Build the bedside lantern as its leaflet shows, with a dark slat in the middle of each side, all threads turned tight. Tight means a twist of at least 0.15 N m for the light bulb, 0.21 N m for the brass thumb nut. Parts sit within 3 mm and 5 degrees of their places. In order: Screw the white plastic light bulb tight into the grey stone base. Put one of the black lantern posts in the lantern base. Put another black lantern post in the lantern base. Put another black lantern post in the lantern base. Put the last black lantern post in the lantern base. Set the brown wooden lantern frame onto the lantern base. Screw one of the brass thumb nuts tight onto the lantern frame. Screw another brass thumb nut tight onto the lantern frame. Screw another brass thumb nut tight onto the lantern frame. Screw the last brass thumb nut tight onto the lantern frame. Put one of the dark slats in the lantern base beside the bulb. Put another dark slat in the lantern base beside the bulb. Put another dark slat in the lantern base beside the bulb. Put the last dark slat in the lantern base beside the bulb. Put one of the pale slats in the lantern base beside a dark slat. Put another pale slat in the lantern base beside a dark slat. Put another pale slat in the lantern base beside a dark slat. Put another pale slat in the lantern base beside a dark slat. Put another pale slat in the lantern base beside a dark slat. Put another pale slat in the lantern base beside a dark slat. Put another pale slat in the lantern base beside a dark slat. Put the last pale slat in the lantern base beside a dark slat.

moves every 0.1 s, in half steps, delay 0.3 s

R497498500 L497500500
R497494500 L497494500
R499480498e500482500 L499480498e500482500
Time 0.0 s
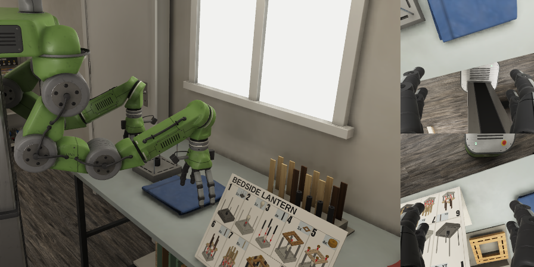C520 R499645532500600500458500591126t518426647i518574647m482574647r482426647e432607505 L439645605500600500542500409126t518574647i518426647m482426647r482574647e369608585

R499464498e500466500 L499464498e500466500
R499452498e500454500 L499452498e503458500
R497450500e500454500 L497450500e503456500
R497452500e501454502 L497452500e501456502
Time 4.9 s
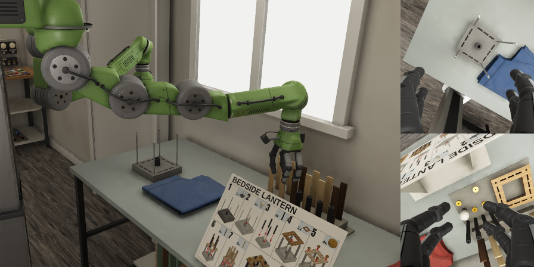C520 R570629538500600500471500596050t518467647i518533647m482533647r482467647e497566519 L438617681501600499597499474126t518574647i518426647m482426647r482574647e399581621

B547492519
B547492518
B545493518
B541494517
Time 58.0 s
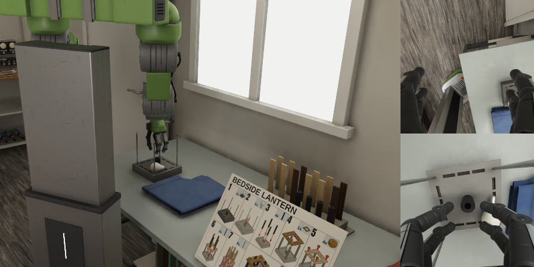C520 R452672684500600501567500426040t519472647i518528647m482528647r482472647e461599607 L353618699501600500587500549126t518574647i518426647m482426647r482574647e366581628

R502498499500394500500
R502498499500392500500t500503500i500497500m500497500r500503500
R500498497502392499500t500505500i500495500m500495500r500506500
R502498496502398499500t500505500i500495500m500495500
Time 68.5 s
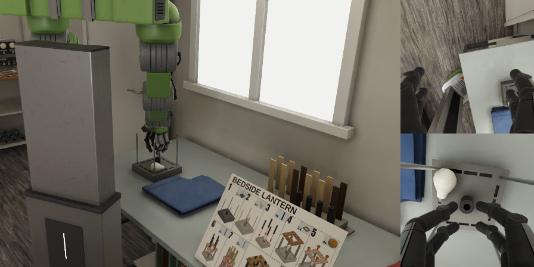C520 R452674684500600500428500569027t519479647i518521647m482521647r482478647e461605607 L353618699501600500587500549126t518574647i518426647m482426647r482574647e366581628

R502498496500602500500
R502498499500564500500
hold
hold
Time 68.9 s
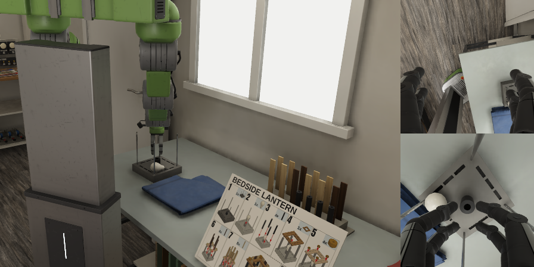C520 R452674684500600500511500599027t519479647i518521647m482521647r482478647e461606607 L353618699501600500587500549126t518574647i518426647m482426647r482574647e366581628

hold
R500498497501498502500t500495500i500505500m500505500r500495500
Rt500493500i500507500m500507500r500494500
R502498496500500500500m500506500r500494500
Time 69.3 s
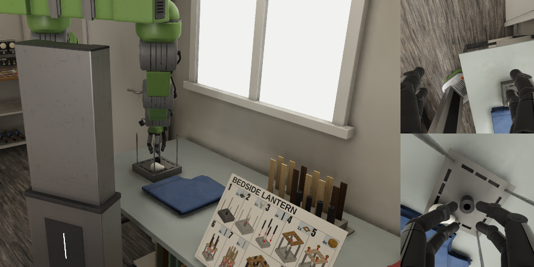C520 R452674684500600500530500596027t519479647i518521647m482521647r482478647e461606607 L353618699501600500587500549126t518574647i518426647m482426647r482574647e366581628

R502498496500504500500
R500498497500500500500
R502498499500488500500
R502498499500452500500
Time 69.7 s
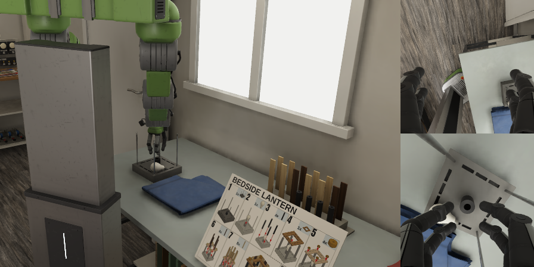C520 R452674684500600500530500596039t519472647i518527647m482528647r482473647e461606607 L353618699501600500587500549126t518574647i518426647m482426647r482574647e366581628

R500498497500418500500
R502500496502400499500
R502498496502396499500
R500498497500398500500
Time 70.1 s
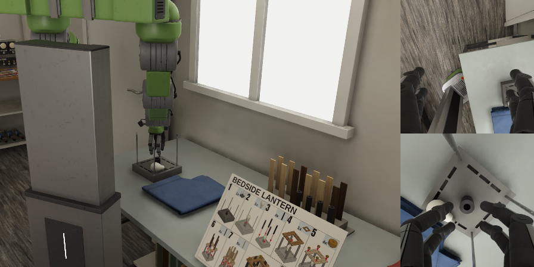C520 R452674684500600500506500600041t519472647i518528647m482528647r482472647e461606607 L353618699501600500587500549126t518574647i518426647m482426647r482574647e366581628

R500500497500398500500
R502498499500396500500
R502498499500396500500
R502498496500398500500
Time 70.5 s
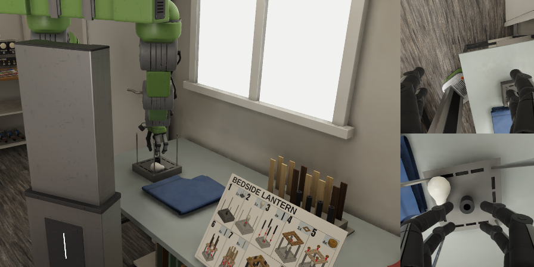C520 R452674684500600501435500576041t519472647i518528647m482528647r482472647e461605607 L353618699501600500587500549126t518574647i518426647m482426647r482574647e366581628

R502498496502398499500
R500498497502396499500
R500498497499396498500
R502498496499396498500
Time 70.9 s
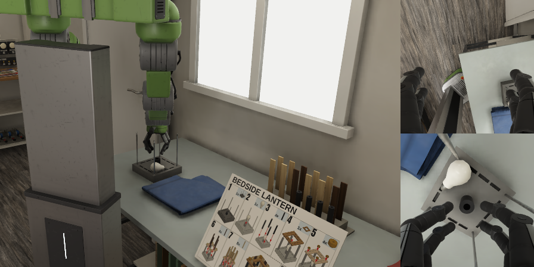C520 R452674684500600501400500508041t519472647i518528647m482528647r482472647e461605607 L353618699501600500587500549126t518574647i518426647m482426647r482574647e366581628

R502498499500398500500t500504500i500497500m500497500r500503500
R500500497500398500500t500506500i500495500m500495500r500505500
R502498499500404500500t500506500i500495500m500495500r500505500
R502498496500438500500t500502499i500498499m500498499r500502499
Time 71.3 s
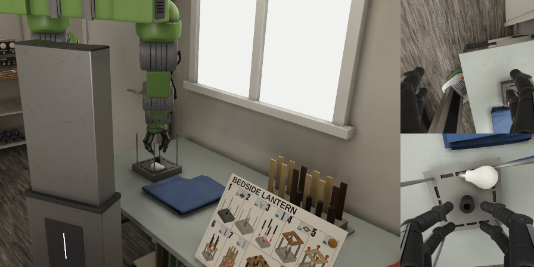C520 R452674684500600500430500429040t519472647i518528647m482528647r482472647e461603607 L353618699501600500587500549126t518574647i518426647m482426647r482574647e366581628

R502498496500474500500t500506498i500492498m500493498r500507498
R500498497502492499500t500501500i500498500m500498500r500502500
R502498499503504500500t500503500i500496500m500497500r500503500
R500498497501540502500t500498501i500502501m500501501r500499501
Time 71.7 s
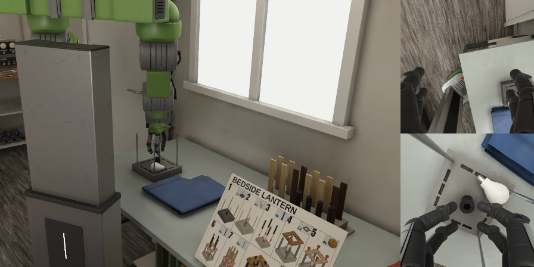C520 R452674684500600500471500404028t519478646i518522646m482523646r482477646e461602607 L353618699501600500587500549126t518574647i518426647m482426647r482574647e366581628

R502500496498580501500
R502498499500598500500
R502500499500602500500
R500498497501602502500
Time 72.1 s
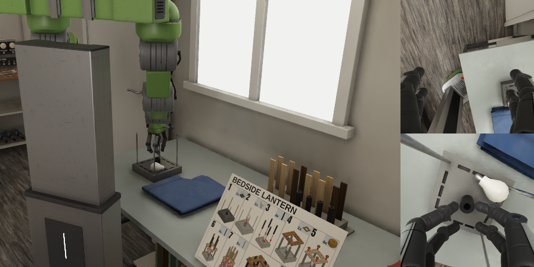C520 R452674684500600501453501412025t519480646i518520646m482521646r482479646e461603607 L353618699501600500587500549126t518574647i518426647m482426647r482574647e366581628

R502498496501602502500
R502500496500602500500
R500500497498598501500t500502500i500498500m500498500r500502500
R500498497500576500500t500504499i500495499m500495499r500505499
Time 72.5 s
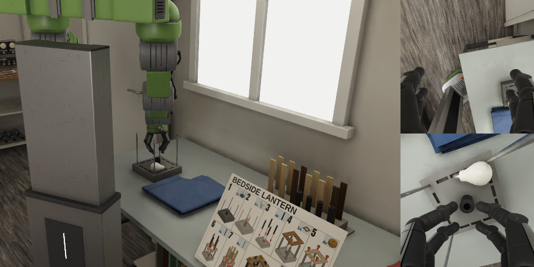C520 R452674684500600501405500469027t519479647i518521647m482521646r482479646e461604607 L353618699501600500587500549126t518574647i518426647m482426647r482574647e366581628

R502498499500554500500t500502500i500498500m500499500r500501500
R502498499500542500500
R503498497501540502500
R502498496501540502500
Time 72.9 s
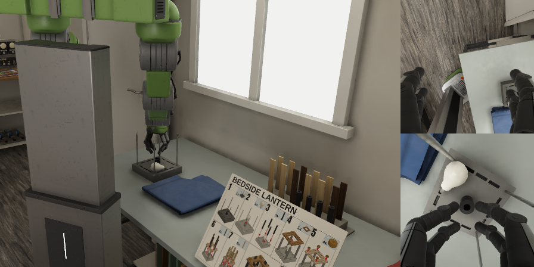C520 R452674684500600500407500536021t519481646i518518646m482518646r482482646e461605607 L353618699501600500587500549126t518574647i518426647m482426647r482574647e366581628

R502498496500540500500
R500498497500540500500
R500498497500540500500
R500498497500540500500
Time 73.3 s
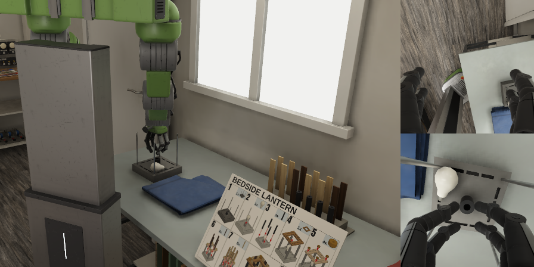C520 R452674684500600500420500560022t519481647i518519646m482520646r482480646e461605607 L353618699501600500587500549126t518574647i518426647m482426647r482574647e366581628

R502498499500536500500
R502500496500522500500
hold
hold
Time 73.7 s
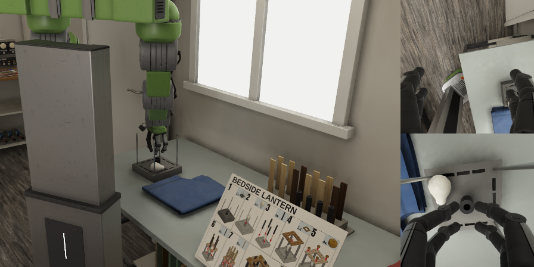C520 R452674684500600500441500581022t519481647i518519646m482520646r482480646e461605607 L353618699501600500587500549126t518574647i518426647m482426647r482574647e366581628

R502498499
R502498499500502500500
R502498499500516500500
R500498497501532502500
R500498497501538502500
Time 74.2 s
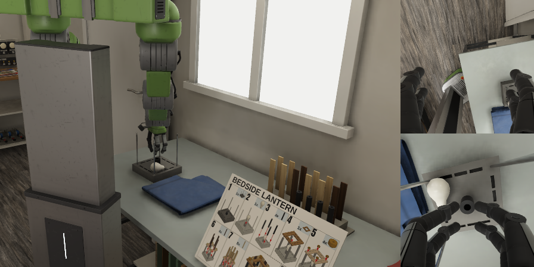C520 R452674684500600500447500585022t519481647i518519646m482520646r482480646e461605607 L353618699501600500587500549126t518574647i518426647m482426647r482574647e366581628

R502498496500538500500
R503498497500538500500
R500498497500536500500
R500498497500522500500
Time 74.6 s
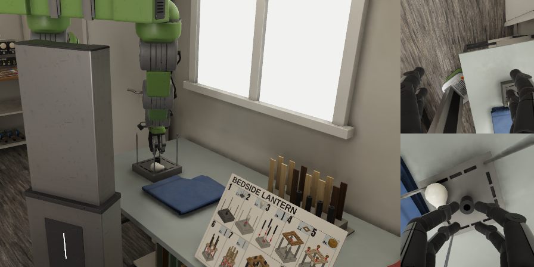C520 R452674684500600500464500593022t519481647i518519646m482520646r482480646e461606607 L353618699501600500587500549126t518574647i518426647m482426647r482574647e366581628

hold
hold
Rt500497500i500503500m500503500r500497500
R502498499500498500500t500491500i500509500m500508500r500492500
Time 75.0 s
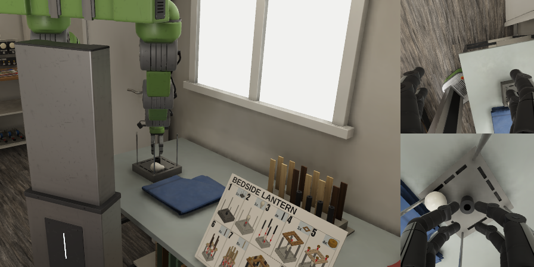C520 R452674684500600500487500599022t519481647i518519646m482520646r482480646e461606607 L353618699501600500587500549126t518574647i518426647m482426647r482574647e366581628

R502498499500500500500
R502498496501504502500
R502498496501500502500
R500498497500488500500m500501500
R502498499502458499500
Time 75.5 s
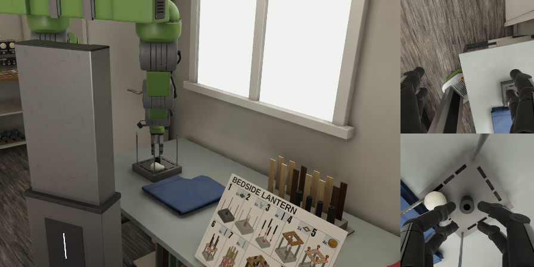C520 R452674684500600500487500599036t519474647i518525647m482525646r482475646e461606607 L353618699501600500587500549126t518574647i518426647m482426647r482574647e366581628

R500498497502426499500
R502498496500412500500
R502498496500410500500
R500500497500410500500
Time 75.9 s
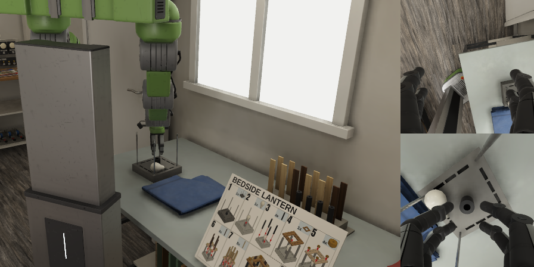C520 R452674684500600501467499594040t519472647i518528647m482528646r482473646e461606606 L353618699501600500587500549126t518574647i518426647m482426647r482574647e366581628

R500500497499410498500
R502498499502408499500
R502498499500408500500t500503500i500497500m500498500r500502500
R502498496500410500500t500505500i500495500m500495500r500505500
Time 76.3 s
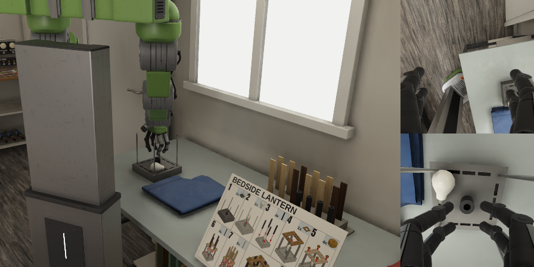C520 R452674684500600500415500552040t519472647i518528647m482528646r482472646e461605607 L353618699501600500587500549126t518574647i518426647m482426647r482574647e366581628

R502496499500416500500t500505500
R502500496500446500500t500504500i500496500m500496500r500504500
R500498497500478500500t500504499i500494499m500495499r500505499
R500498497500492500500t500501500i500498500m500499500r500501500
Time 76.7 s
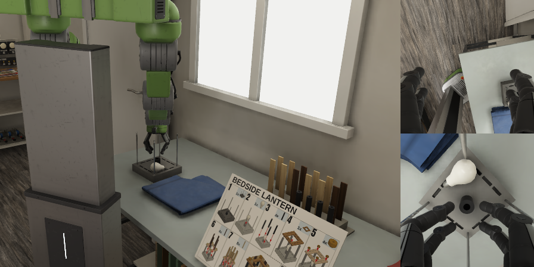C520 R452674684500600500400500495035t519475647i518526647m482526646r482474646e461604607 L353618699501600500587500549126t518574647i518426647m482426647r482574647e366581628

R502498499502498499500t500503499i500496499m500496499r500504499
R503498497502514499500t500501501i500499501m500499501r500501501
R502498496500530500500t500503499i500495499m500496499r500504499
R502498496500538500500t500508498i500488497m500489497r500511497
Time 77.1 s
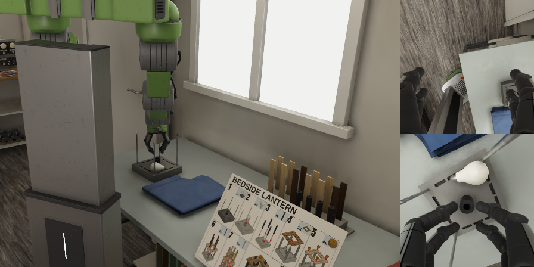C520 R452674684500600500405500469026t519479646i518520646m482521646r482479646e461604607 L353618699501600500587500549126t518574647i518426647m482426647r482574647e366581628

R500498497501540502500t499500500i500501500m500500501r500500501
R500500497501540502500m500503501
R502500499500536500500r500494502
R502498499500522500500t500498501
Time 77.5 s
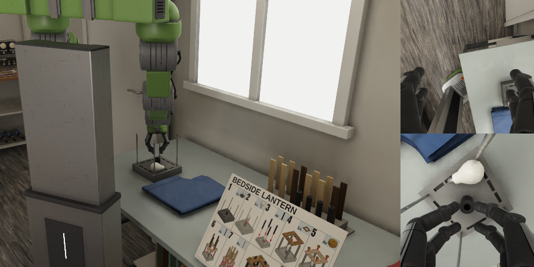C520 R452674684500600500400501491013t519485645i518513645m482514645r482486645e461605607 L353618699501600500587500549126t518574647i518426647m482426647r482574647e366581628

hold
hold
R502498496500516500500
R502498496500532500500
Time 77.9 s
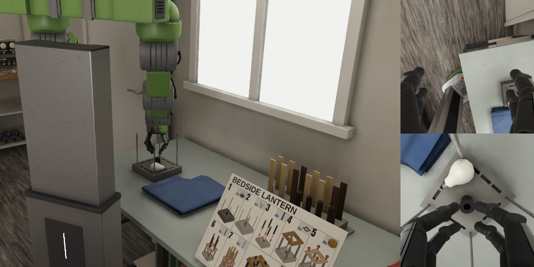C520 R452674684500600500401500512022t518481646i518519646m482519646r482481647e461605607 L353618699501600500587500549126t518574647i518426647m482426647r482574647e366581628

R500498497500538500500
R502498499500538500500
R502498499500538500500
R502498496501536502500
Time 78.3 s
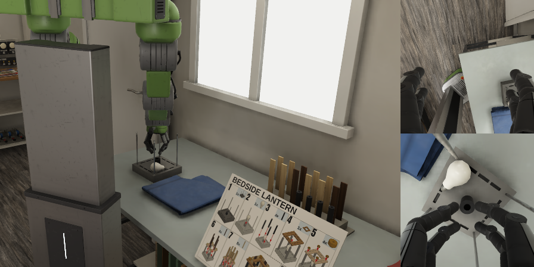C520 R452674684500600500404500527023t518480647i518519646m482519646r482480647e461605607 L353618699501600500587500549126t518574647i518426647m482426647r482574647e366581628

R502498496501522502500
hold
hold
R500500497
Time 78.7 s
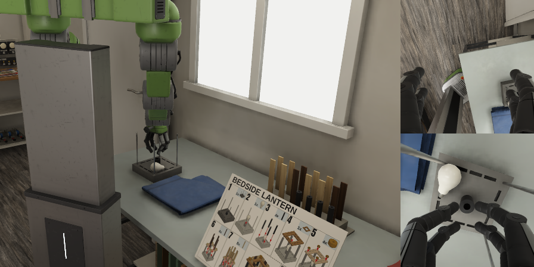C520 R452674684500600500413500550023t518480647i518519646m482519646r482480647e461605607 L353618699501600500587500549126t518574647i518426647m482426647r482574647e366581628

R500500497500502500500
R500498497500516500500
R500498497500530500500
R500498497500536500500
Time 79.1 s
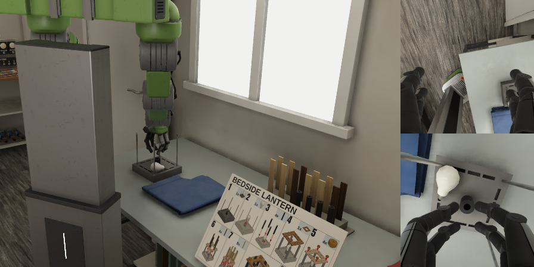C520 R452674684500600501415500553023t518480647i518519646m482519646r482480647e461605607 L353618699501600500587500549126t518574647i518426647m482426647r482574647e366581628

R502498496500538500500
R503498497500538500500
R503500497500536500500
R500498497500522500500
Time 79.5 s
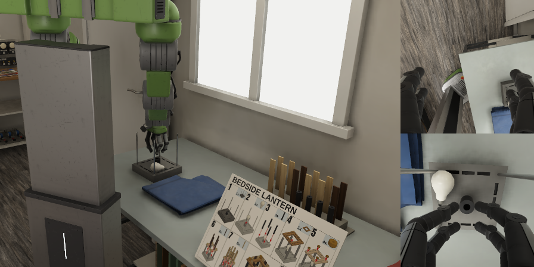C520 R452674684500600500429500570023t518480647i518519646m482519646r482480647e461605607 L353618699501600500587500549126t518574647i518426647m482426647r482574647e366581628

hold
hold
R502498499501500502500
hold
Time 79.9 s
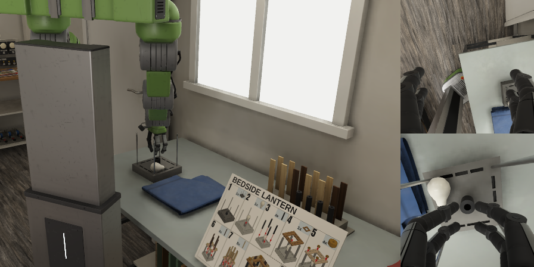C520 R452674684500600500445500583023t518480647i518519646m482519646r482480647e461605607 L353618699501600500587500549126t518574647i518426647m482426647r482574647e366581628

hold
R502498496500516500500
R502498496500532500500
R500500497500538500500
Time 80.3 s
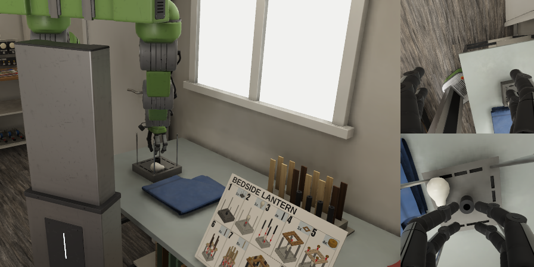C520 R452674684500600501445499584023t518480647i518519646m482519646r482480647e461606607 L353618699501600500587500549126t518574647i518426647m482426647r482574647e366581628

R500498497500538500500
R500498497500538500500
R502498499500536500500
R502498499500522500500
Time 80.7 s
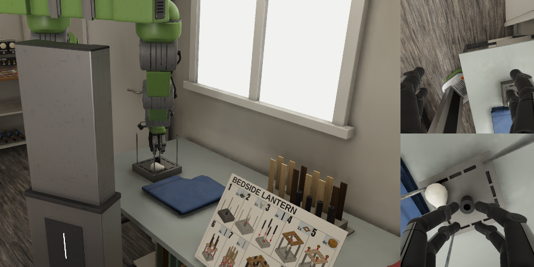C520 R452674684500600500465500594023t518480647i518519646m482519646r482480647e461606607 L353618699501600500587500549126t518574647i518426647m482426647r482574647e366581628

R502498496
hold
hold
Rt500497500i500503501m500503501r500497500
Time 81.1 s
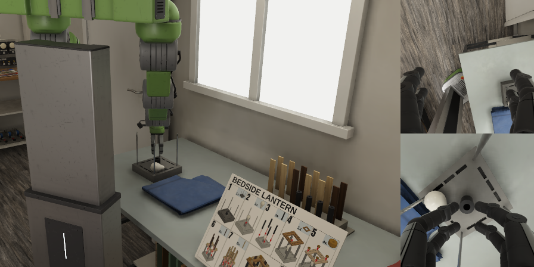C520 R452674684500600500485500599023t518480647i518519646m482519646r482480647e461606607 L353618699501600500587500549126t518574647i518426647m482426647r482574647e366581628

R502500499500498500500t500492500i500508501m500508501r500492500
R502500499500500500500i500508500m500508500r500492500
R500498497501504502500
R502498496501502502500
R502498496500490500500
